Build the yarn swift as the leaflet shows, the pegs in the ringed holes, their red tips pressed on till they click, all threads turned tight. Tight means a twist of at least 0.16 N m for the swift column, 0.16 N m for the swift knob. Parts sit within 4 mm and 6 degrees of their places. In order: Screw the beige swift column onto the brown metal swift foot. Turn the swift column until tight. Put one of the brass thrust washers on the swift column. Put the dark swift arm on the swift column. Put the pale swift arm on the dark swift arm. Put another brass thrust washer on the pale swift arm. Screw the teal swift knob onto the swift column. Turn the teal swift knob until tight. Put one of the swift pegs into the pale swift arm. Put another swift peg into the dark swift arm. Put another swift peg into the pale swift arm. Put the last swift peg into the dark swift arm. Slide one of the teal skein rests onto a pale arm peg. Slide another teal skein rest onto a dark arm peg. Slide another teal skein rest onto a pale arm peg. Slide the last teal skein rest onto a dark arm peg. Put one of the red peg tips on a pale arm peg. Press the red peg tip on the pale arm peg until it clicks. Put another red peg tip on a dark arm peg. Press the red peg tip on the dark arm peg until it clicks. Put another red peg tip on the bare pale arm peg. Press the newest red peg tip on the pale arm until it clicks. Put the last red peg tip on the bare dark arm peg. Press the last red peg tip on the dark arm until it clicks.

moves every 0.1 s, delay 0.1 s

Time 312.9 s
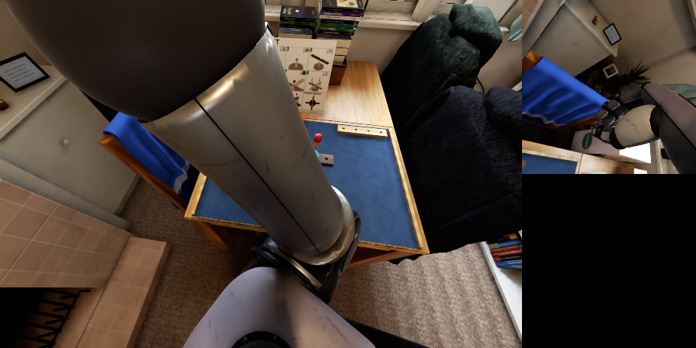C559 R443546357505600509415499553008t513529604i520550605m505549605r492534555e490510275 E448559

R499530499e500525499
R500529499e500525499
R500525498e500525499
R500522498e500525500
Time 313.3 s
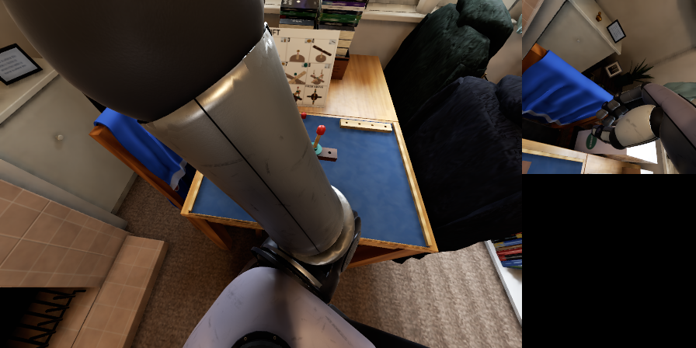C559 R443547357505600509415499553008t513529604i520550605m505549605r492534555e491510275 E448559

R500517499e500525501
R500510499e500517501
hold
hold
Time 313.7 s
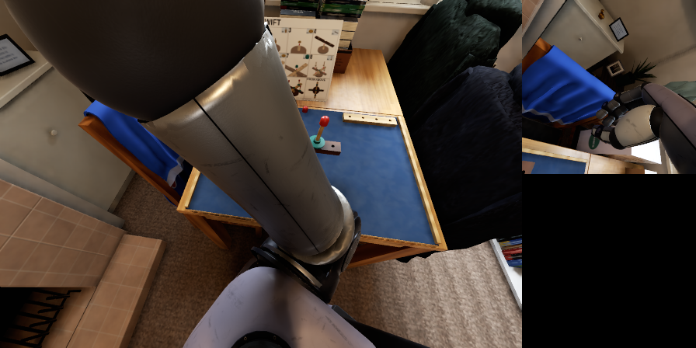C559 R443545357505600509415499553008t513529604i520550605m505549605r492534555e491510275 E448559

hold
R513500507500503500500t500492500i500507500m500508500
R527500516499507500500t500486500i500514500m500515500
R545500526499511501500m500513500
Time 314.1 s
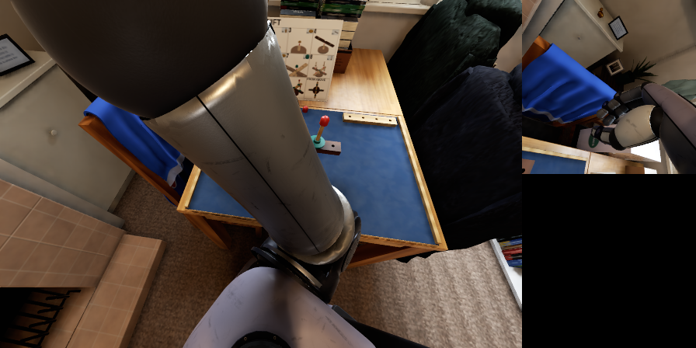C559 R449545361505600508418500557025t513521605i520558605m505559605r492534555e492509277 E448559

R556500532499513501500
R562500535499514501500e517497518
R564504536499514501500
R562513535499513501500
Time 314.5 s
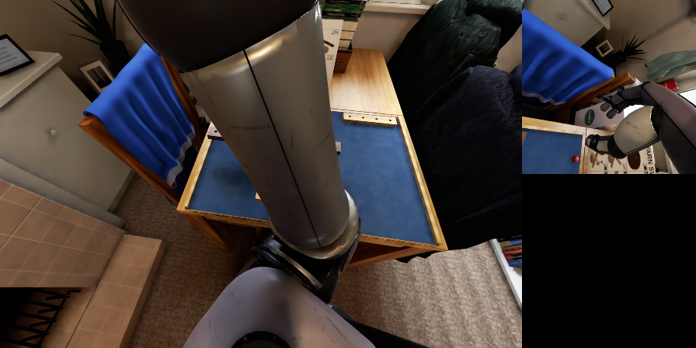C559 R471546374504600505429499571036t512515604i520563605m505563605r492534555e498508283 E448559

R560523534499510501500
R557535532499507500500
R552544529499504500500
R548550527e524508531
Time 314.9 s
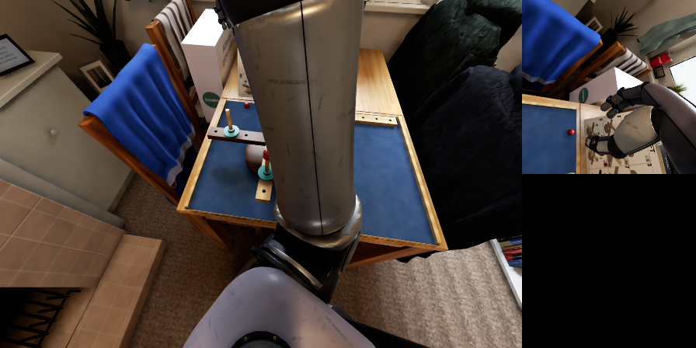C559 R489557384504600503435500576036t512515604i520563605m505563605r492534555e507508293 E448559

R545553525e526511533
R545555525500500501500e529515535
R544555525e532519537
R545555525499500501500
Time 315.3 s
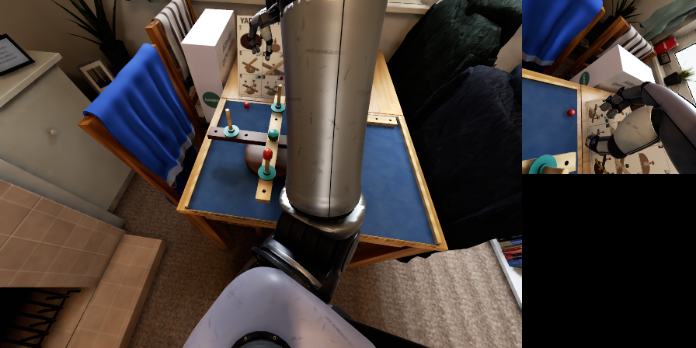C559 R508580395502600503435500576036t512515604i520564605m505563605r492534555e518513305 E448559

R545554525
R545555525
R545554525500501500500
R544555525500502501500
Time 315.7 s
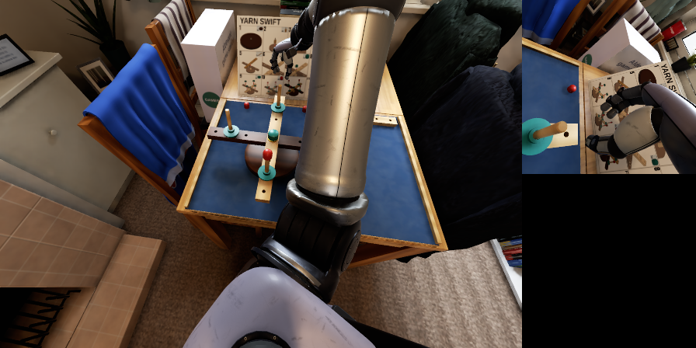C559 R522597404502600501435500576036t512515604i520564605m505563605r492534555e530525319 E448559

R544554525500503501500
R544555525500505501500
R544554524500508501500
R543552523500514501500
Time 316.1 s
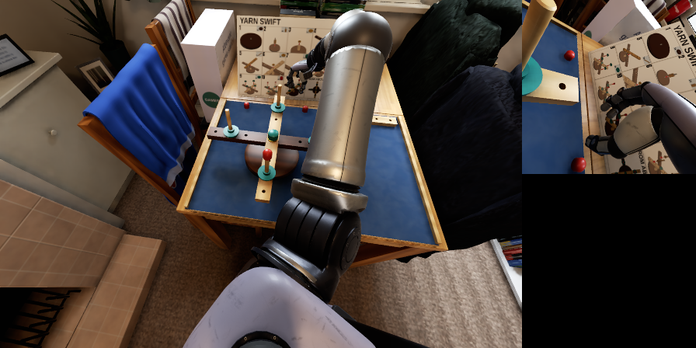C559 R538618413500600500440500580036t512515604i520564605m505563605r492534555e540544329 E448559

R539546521500521500500
R526531514500528500500
R512516507501532500500
R502509501501529500500
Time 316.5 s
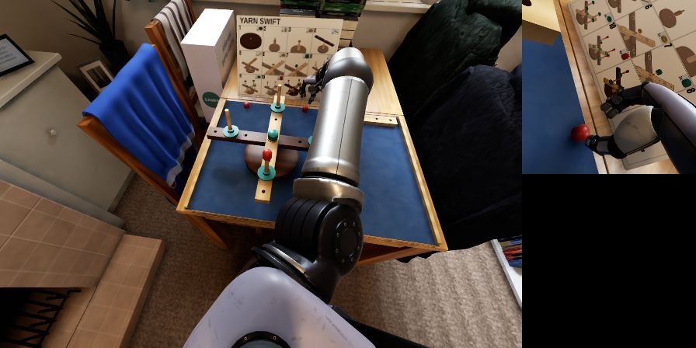C559 R549631419500600499467501594036t512515604i520564605m505563605r492534555e540556333 E448559

R499510499501523500500
R499509499500514500500
R499505500
hold
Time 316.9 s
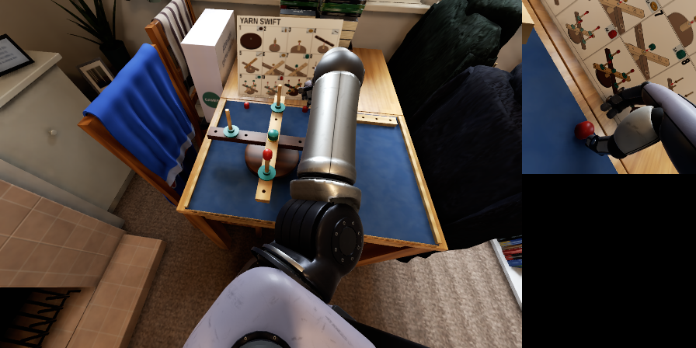C559 R549634419500600500488500599036t512515604i520564605m505563605r492534555e536555333 E448559

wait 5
R499498499
hold
hold
hold
R501510499
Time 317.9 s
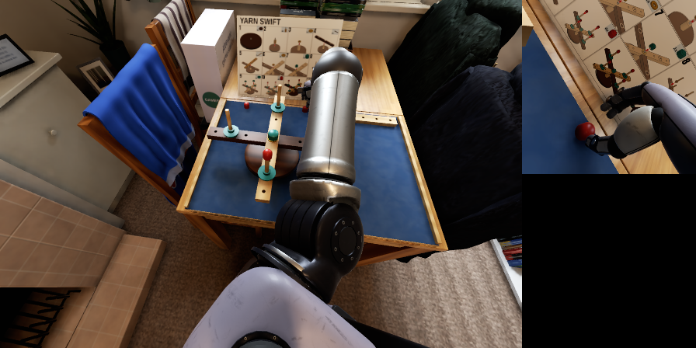C559 R549634419500600500488500599036t512515604i520564605m505563605r492534555e536554334 E448559

R502520498
R503524498
R502519499501500499500
R500511499
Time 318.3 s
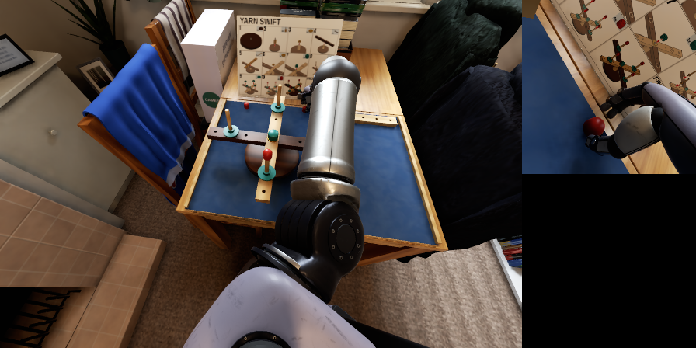C559 R550642419500600500488500599036t512515604i520564605m505563605r492534555e538560334 E448559

hold
hold
hold
Rt500505500i500496500m500495500
Rt500506500
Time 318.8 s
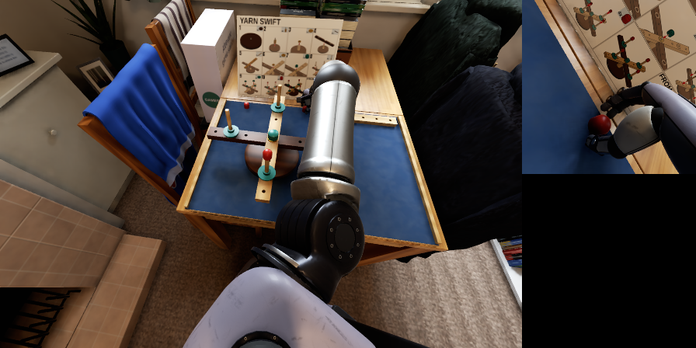C559 R550643419500600500488500599032t513517604i520562605m505561606r492534555e538561334 E448559

Ri500496500m500495500
Rt500505500i500496500m500494500
Rt500504500i500496500m500495500
Rt500504500i500496500m500494500
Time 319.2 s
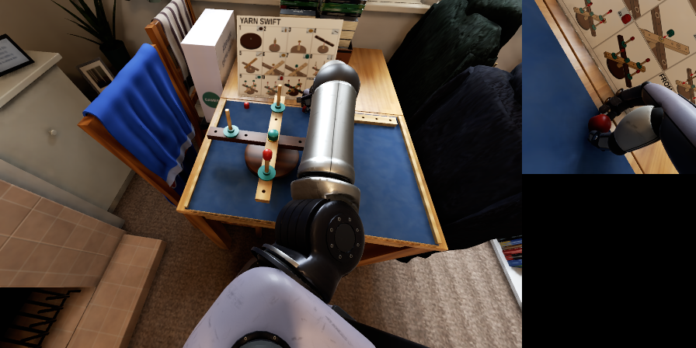C559 R550643419500600500488500599022t513522605i520558605m505556606r492534555e538561334 E448559

Rt500501500i500496500m500499500
Rt500499500i500496500
Ri500496500m500500499
Rt500504499i500500499m500497499
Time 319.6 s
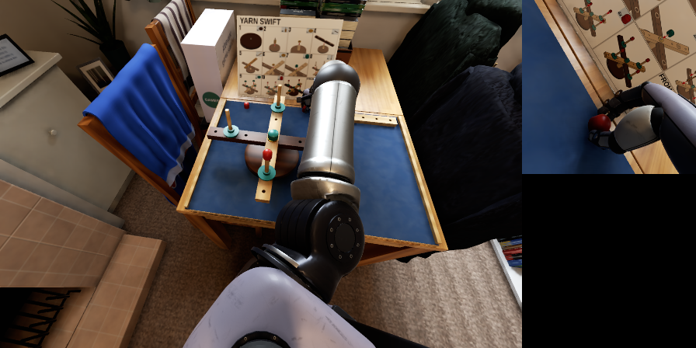C559 R550643419500600500488500599021t512521605i520554605m505555606r492534555e538561334 E448559

Rt501510498i500499499m500495498r500500499
Rt501509498r500500497
Rm500496499
Rt500506499i499498500
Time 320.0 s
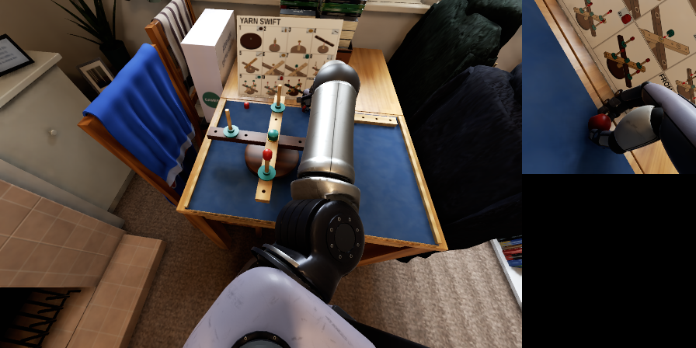C559 R550643419500600500488500599018t513524604i520555605m505554605r492534553e538561334 E448559

Rr500500498
Rr500500498
hold
hold
R500486499r500501499e495493501
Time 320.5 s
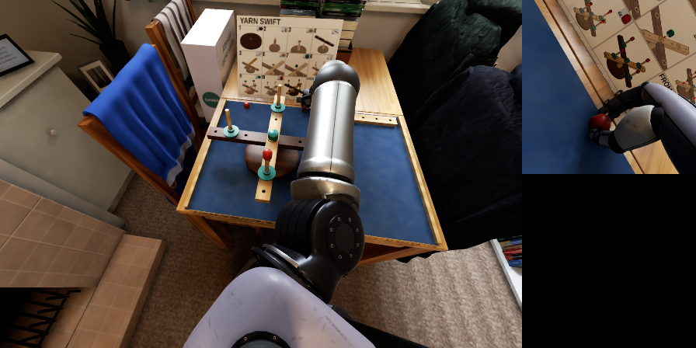C559 R550643419500600500488500599019t513523605i520555605m505554606r492534551e538561335 E448559

R499472500
R498456500
R499447499
R500442498
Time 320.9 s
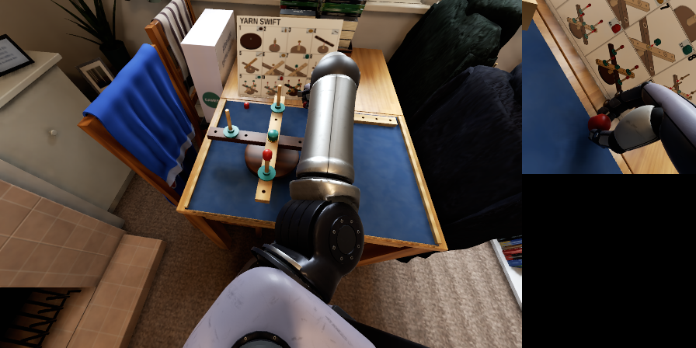C559 R550633419500600500488500599019t513523605i520555605m505554606r492535550e535552333 E448559

R500440498t500507498m500495498r500501499
R500439499t500508498i500497499
R500438499t500509498r500501498
R500438499
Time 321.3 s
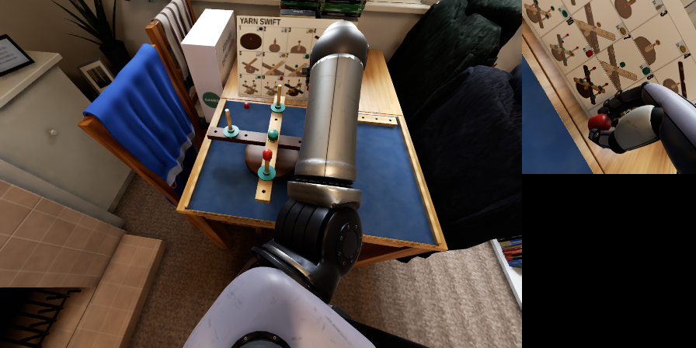C559 R550611419500600501488499599018t513524605i520554605m505554605r492536549e532541329 E448559

R499439499
R499443499r500500499
R499450499
R499467499e497498499
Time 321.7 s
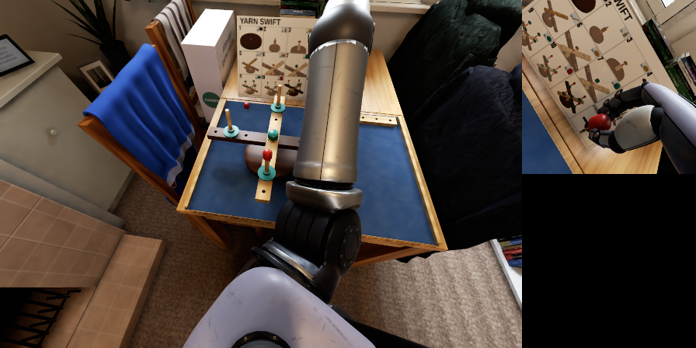C559 R550588419500600501488500599018t513524605i520554605m505554605r492536547e530535326 E448559

hold
hold
hold
hold
